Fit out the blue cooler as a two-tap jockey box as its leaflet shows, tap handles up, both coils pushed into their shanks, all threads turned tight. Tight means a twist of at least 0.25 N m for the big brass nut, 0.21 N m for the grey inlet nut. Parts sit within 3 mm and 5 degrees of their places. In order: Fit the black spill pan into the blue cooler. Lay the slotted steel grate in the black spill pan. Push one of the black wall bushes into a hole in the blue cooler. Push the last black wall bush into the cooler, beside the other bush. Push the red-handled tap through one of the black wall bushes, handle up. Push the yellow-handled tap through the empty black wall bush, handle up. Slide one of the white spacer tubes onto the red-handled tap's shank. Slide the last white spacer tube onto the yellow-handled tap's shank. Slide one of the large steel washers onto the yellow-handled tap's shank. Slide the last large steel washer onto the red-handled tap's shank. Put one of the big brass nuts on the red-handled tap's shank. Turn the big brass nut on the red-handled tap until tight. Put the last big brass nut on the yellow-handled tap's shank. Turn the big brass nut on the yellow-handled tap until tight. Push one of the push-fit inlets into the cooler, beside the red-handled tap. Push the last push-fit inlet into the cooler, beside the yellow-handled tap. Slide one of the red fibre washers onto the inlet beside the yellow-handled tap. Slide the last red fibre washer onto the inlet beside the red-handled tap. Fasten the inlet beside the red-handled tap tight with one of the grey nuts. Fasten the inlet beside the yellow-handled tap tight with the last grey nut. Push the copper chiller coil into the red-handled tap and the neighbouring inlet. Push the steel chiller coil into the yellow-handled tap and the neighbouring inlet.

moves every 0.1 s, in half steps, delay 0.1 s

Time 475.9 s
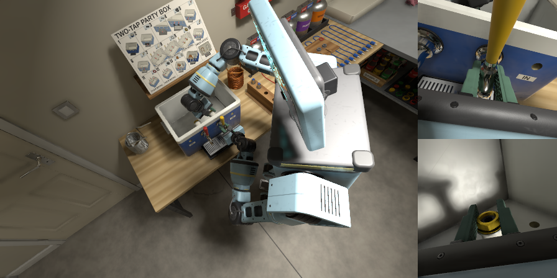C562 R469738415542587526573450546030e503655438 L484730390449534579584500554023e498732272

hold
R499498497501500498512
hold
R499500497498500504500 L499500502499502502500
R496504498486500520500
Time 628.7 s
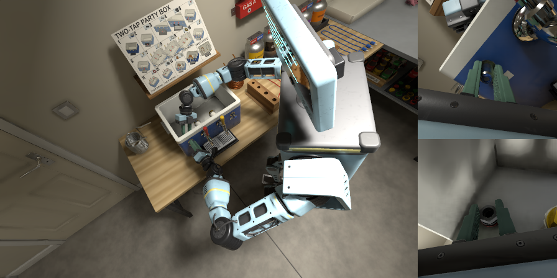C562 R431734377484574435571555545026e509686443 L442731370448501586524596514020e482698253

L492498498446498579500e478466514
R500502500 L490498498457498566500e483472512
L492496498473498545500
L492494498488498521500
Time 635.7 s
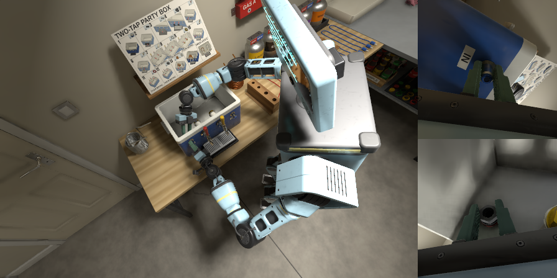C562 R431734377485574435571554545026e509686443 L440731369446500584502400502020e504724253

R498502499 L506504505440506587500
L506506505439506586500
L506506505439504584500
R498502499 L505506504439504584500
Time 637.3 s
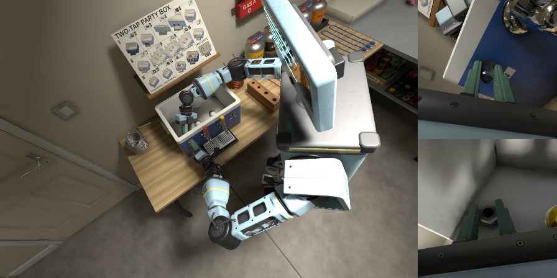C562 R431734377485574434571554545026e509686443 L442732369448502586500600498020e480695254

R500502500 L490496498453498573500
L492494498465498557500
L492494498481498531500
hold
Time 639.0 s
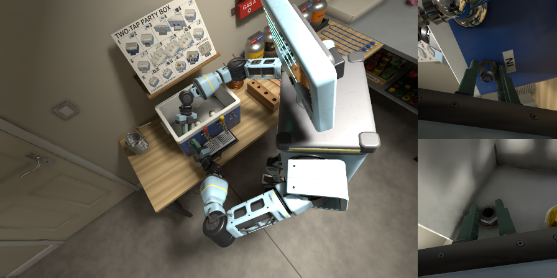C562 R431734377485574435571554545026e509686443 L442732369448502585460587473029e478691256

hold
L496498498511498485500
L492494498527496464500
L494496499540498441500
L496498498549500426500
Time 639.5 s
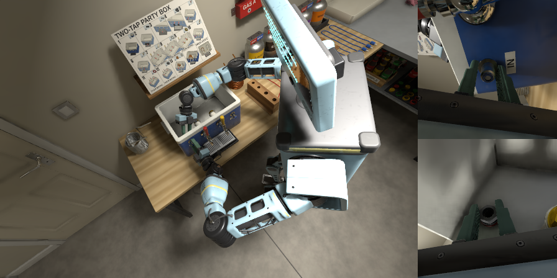C562 R431734377485574435571554545026e509686443 L441732369447501585477596485029e479694255

L500500500555498418500
L500502500558498412500e518526490
L500502500558500412500
L499500497557498414500
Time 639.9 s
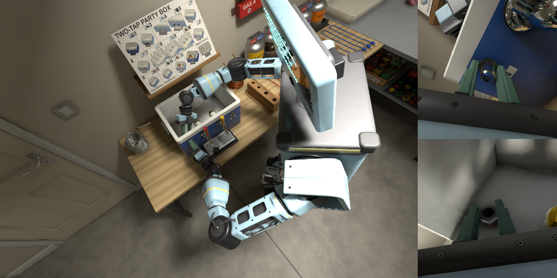C562 R431734377485574435571554545026e509686443 L440731369447501585546584527029e483700252

L501502498557498414500
L500500500560498413500
L500502500559498415500e522532495
L500502500557498414500
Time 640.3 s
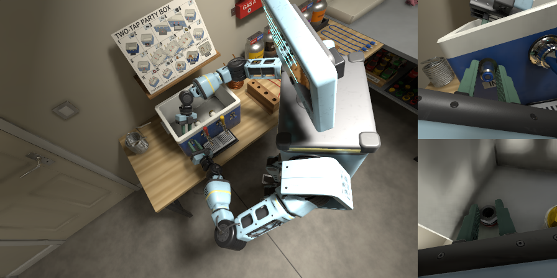C562 R431734377485574435571554545026e509686443 L440731369447501585581531550029e488707251

L500500500557500414500
L500500500560498413500
L500502500557498414500
L502502501557498414500
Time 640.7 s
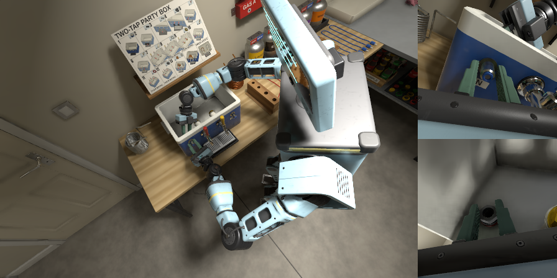C562 R431734377485574435571554545026e509686443 L441731369447501585576456548029e495715250

L500502500557498414500
L502502501557498414500
L500502500557498414500
L500502500558498412500
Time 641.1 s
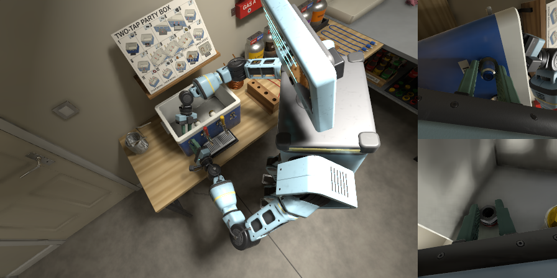C562 R431734377485574435571554545026e509686443 L441731369447501585519403513029e502723252

L500502500557498414500
L500502500557498414500
L500502500555498413500
L500500500555496413500
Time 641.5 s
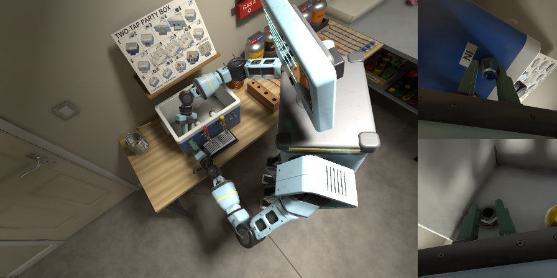C562 R431734377485574435571554545026e509686443 L441731369447501585463410478029e507727254

L502500501556496416500
L502502501557498414500
L500502500556498416500
L497502501554498415500
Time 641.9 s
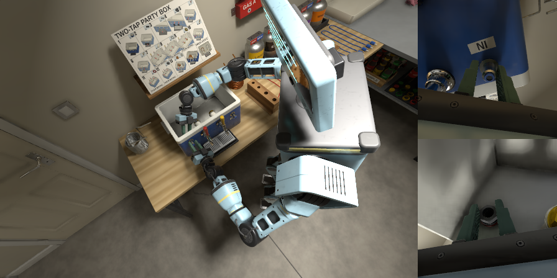C562 R431734377485574435571554545026e509686443 L441731369447501585420466451029e510730255

L499502502548498423500
L500500500541498440500
L502502501526498463500
L500502500509500484500
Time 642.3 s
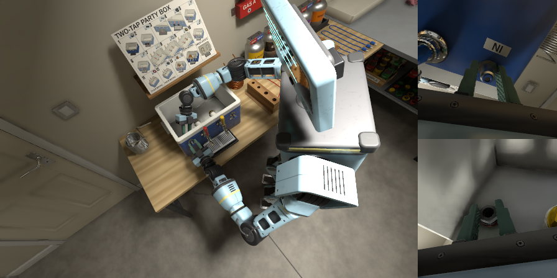C562 R431734377485574435571554545026e509686443 L441731369447501585418527449029e511731257

hold
L498498499499500502471
L500500500
hold
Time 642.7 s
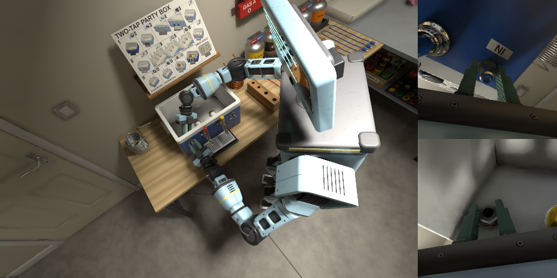C562 R431734377485574435571554545026e509686443 L440731369447501585419531449021e511731256

hold
hold
L500500500489500515500
L500500500474502537500
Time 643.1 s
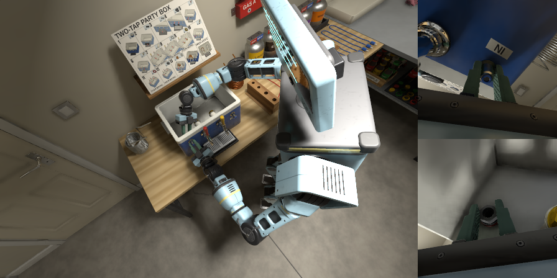C562 R431734377485574435571554545026e509686443 L440731369447501585417521448020e511731256

L500500500462502560500
L500500500450502576500
L502498501444504584500
R499502497 L502498501442504588500
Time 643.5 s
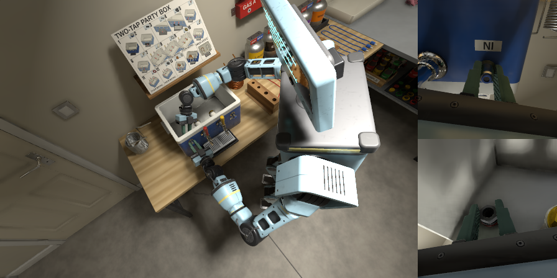C562 R431734377485574435571554545026e509686443 L440731369446502584421464450020e509729255

L503498503442504588500
L505500504442506588500
L505500504442506588500e480480491
L506500505442506588500
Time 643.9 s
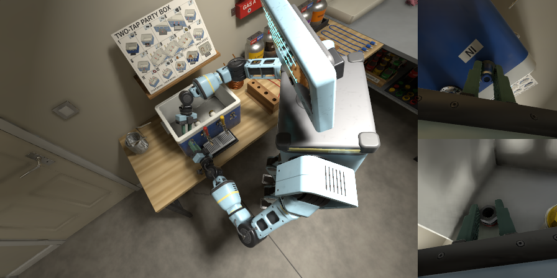C562 R431734376485574435571554545026e509686443 L440731369446501584473405483020e506727254

L506502505440506587500
L506502505440506587500
L506504505441506585500
L506504505441506585500
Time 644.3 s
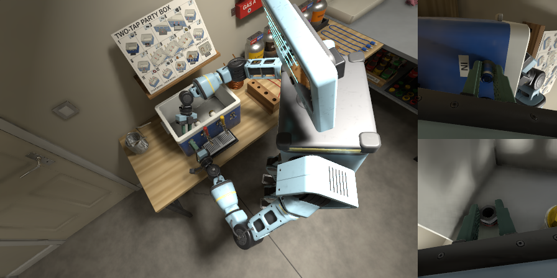C562 R431734376485574435571554545026e509686443 L440730369446500584530407519020e501722252

L505506504439504586500
L505506504439504586500
L503506503439504586500
L503508503439504584500
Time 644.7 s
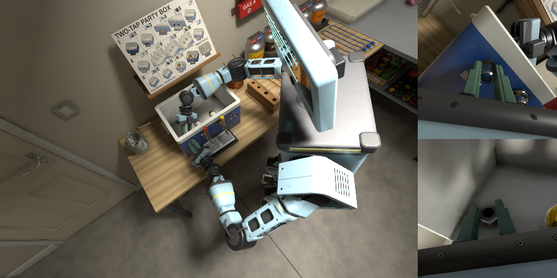C562 R431734376485574435571554545026e509686443 L440730369446500584577459549020e494713250

L501508503439502586500
L499508502439502586500e465458504
L497508501439502586500e466458507
R499502497 L496506500439500584500e471462506
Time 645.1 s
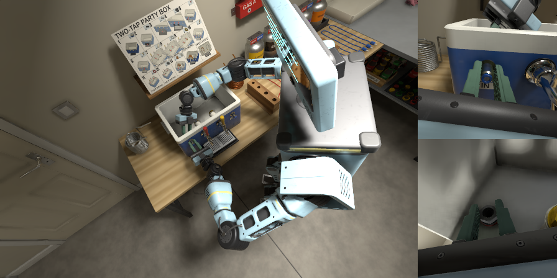C562 R431734376485574435571554545026e509686443 L441731369447500585580535549020e487705251

L496506500439500584500
L494504499440500587500
L494504499440500587500
L492502498440498587500e476464513
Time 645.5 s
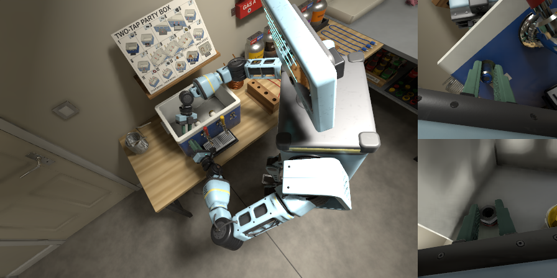C562 R431734376484574435571554545026e509686443 L442731369448501585536591521020e483699252

L492500498442498588500e477464516
L492498498442498588500e480466515
L492496498449498578500
R501504498 L492494498459498565500
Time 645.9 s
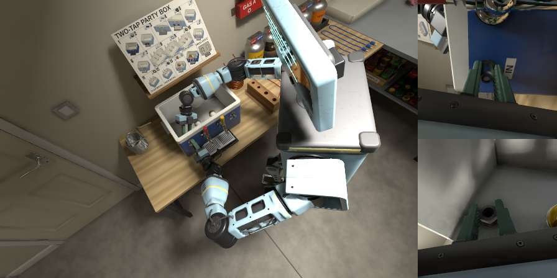C562 R431734376485574434571554545026e509686443 L442732369448502585469593479020e478692255

L491494500475498541500
L491492500490498517500
hold
hold
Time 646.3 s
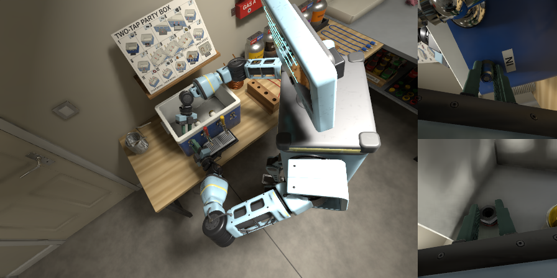C562 R431734376485574434571554545026e510686443 L441732369448503585458586472020e477691256

hold
L500500500500500500500
hold
hold
hold
L500500500
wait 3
L500500500500500500510
L500500500500500500509
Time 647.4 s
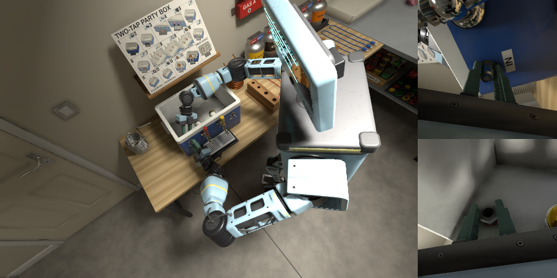C562 R431735376485574435571554545026e510686443 L442732369448502585458586472030e478691256

hold
hold
L498500499501500498500
L496496500514498484500
L492494498528498462500
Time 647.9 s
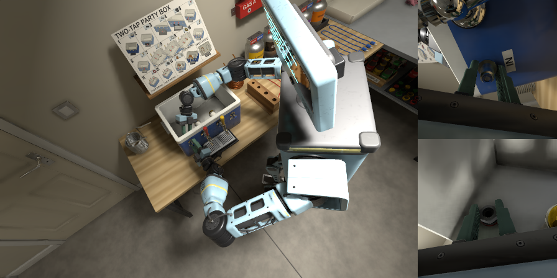C562 R431735376485574435571554545026e510686443 L441732369447501585462589475029e478691256

L494498499541498440500
L496498498551498422500
L500500500556500416500
L500500500560500413500e518526490
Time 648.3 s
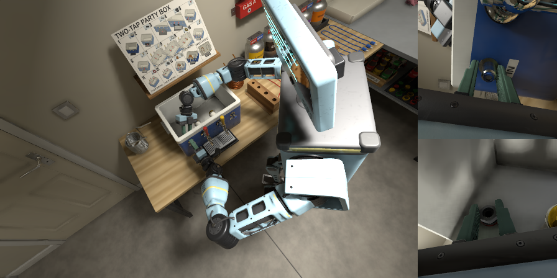C562 R431735376485574435571554545026e509686443 L441731369447501585515599508029e481697253

L500502500558498412500
L501502498557498414500
L501502498558498412500
L498502499560498413500
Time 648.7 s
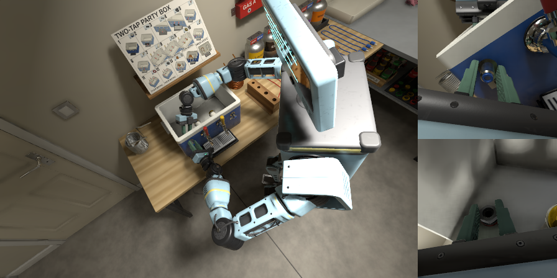C562 R431735376485574435571554545026e510686443 L441731369447502585570558542029e486703251

L500500500560498413500
L500502500558500412500e522530495
L500500500557500414500
L500502500557498414500
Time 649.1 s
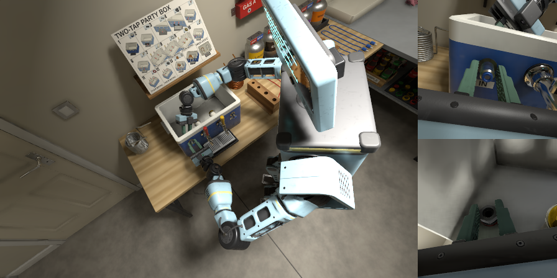C562 R431735376485574435571554545026e509686443 L441731369447501585582474551029e491710250

L500502500558498412500
L500502500558498412500
L501502498558496412500
L502502501557498414500
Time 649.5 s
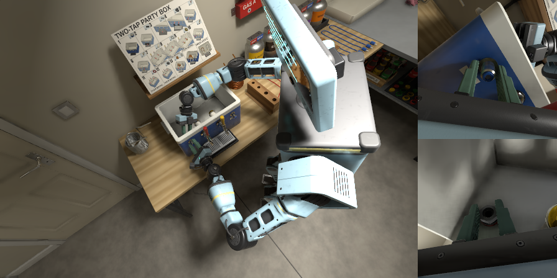C562 R431735376485574435571554545026e509686443 L441731369447501585548418531029e498719251

L500502500557498414500
L500502500557498414500
L500500500557496414500
L500502500558496412500
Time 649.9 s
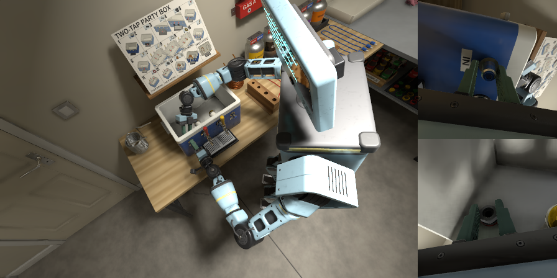C562 R431735376485574435571554545026e509686443 L441731369447501585486401492029e505725253

L500502500558498412500
L500502500557498414500
L500500500557498414500
L500500500557498414500
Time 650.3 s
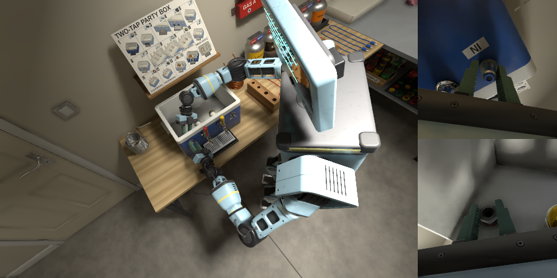C562 R431735376485574435571554545026e509686443 L441731369447501585431442457029e508728255

L500502500555498413500
L500502500555498413500
L500500500549498426500
L500502500538498440500
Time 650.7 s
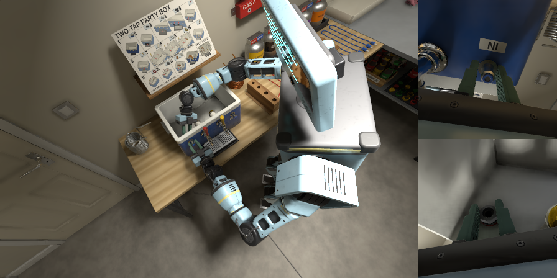C562 R431735376485574435571554545026e509686443 L441731369447501585417519448029e510730256

L500502500523498464500
hold
L500500500501500498500
L498500499500500500471
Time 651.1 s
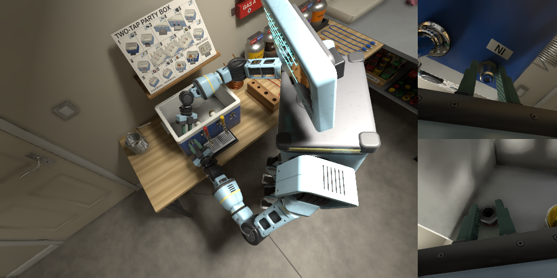C562 R431735376485574435571554545026e509686443 L441731369447501585420531449029e511731256

hold
hold
hold
L500500500499500502500
L500500500487500518500
